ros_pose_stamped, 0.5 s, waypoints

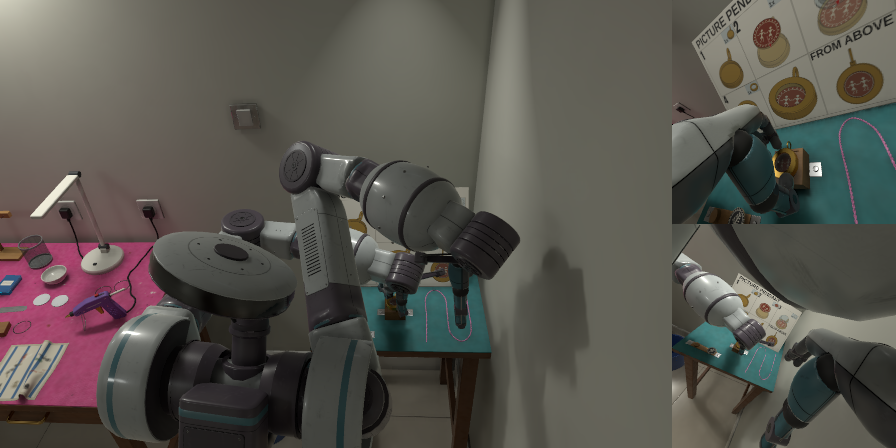R 330 -387 382, 0 0 -100, 100 0 0, 119, tips 21 -14 152, 30 130 154, 6 130 155. L 611 -217 41, 0 0 -100, -85 -53 0, 28, tips 24 -24 134, 25 -91 135, 8 -55 93. Base. Camera -444 -343 1145, 77 20 -60, 19 -98 -8
right_pose: {position: {x: 0.3295, y: -0.3867, z: 0.3818}, orientation: {x: -0.707, y: -0.707, z: 0.000, w: 0.001}}
right_gripper: {position: 0.1190}
right_thumb: {thumb_x: 0.0213, thumb_y: -0.0136, thumb_z: 0.1519}
right_index: {index_x: 0.0300, index_y: 0.1296, index_z: 0.1536}
right_middle: {middle_x: 0.0057, middle_y: 0.1302, middle_z: 0.1545}
left_pose: {position: {x: 0.6115, y: -0.2170, z: 0.0412}, orientation: {x: 0.874, y: -0.486, z: 0.001, w: 0.000}}
left_gripper: {position: 0.0280}
left_thumb: {thumb_x: 0.0243, thumb_y: -0.0244, thumb_z: 0.1336}
left_index: {index_x: 0.0249, index_y: -0.0911, index_z: 0.1350}
left_middle: {middle_x: 0.0085, middle_y: -0.0546, middle_z: 0.0927}
base: {forward: 0.0000, left: 0.0000, turn_left: 0.000}

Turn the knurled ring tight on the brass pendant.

right_pose: {position: {x: 0.3296, y: -0.3870, z: 0.3818}, orientation: {x: -0.707, y: -0.707, z: 0.000, w: 0.001}}
left_pose: {position: {x: 0.6117, y: -0.2172, z: 0.0414}, orientation: {x: 0.874, y: -0.486, z: 0.001, w: -0.001}}
left_gripper: {position: 0.0230}
left_thumb: {thumb_x: 0.0243, thumb_y: -0.0267, thumb_z: 0.1328}
left_index: {index_x: 0.0253, index_y: -0.0865, index_z: 0.1347}
left_middle: {middle_x: 0.0085, middle_y: -0.0546, middle_z: 0.0928}
base: {forward: 0.0000, left: -0.0001, turn_left: 0.000}
